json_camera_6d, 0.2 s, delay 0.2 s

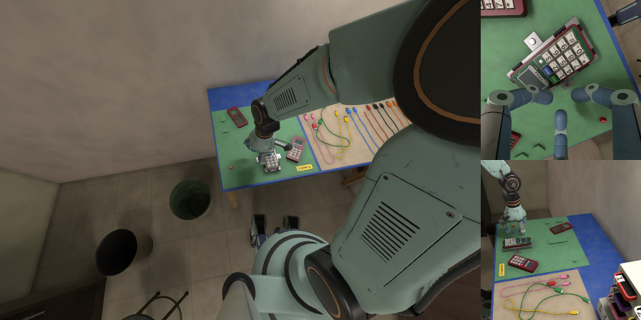R 75 -29 641, 0 40 92, -82 52 -23, 27, tips 0 -20 133, 21 12 135, -18 10 133. Base. Camera 619, 0 -41 -91
{"arm": {"position": [0.075, -0.029, 0.641], "rotation": [0.568, 0.752, -0.334, -0.823, 0.521, -0.226], "gripper": 0.027, "thumb": [0.000, -0.020, 0.133], "index": [0.021, 0.012, 0.135], "middle": [-0.018, 0.010, 0.133]}, "base": [0.000, 0.000, 0.000]}

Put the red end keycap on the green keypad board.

{"arm": {"position": [-0.020, 0.016, 0.641], "rotation": [0.341, 0.859, -0.382, -0.940, 0.312, -0.138], "gripper": 0.024, "thumb": [0.000, -0.021, 0.133], "index": [0.018, 0.011, 0.133], "middle": [-0.017, 0.010, 0.133]}, "base": [0.000, 0.000, 0.000]}
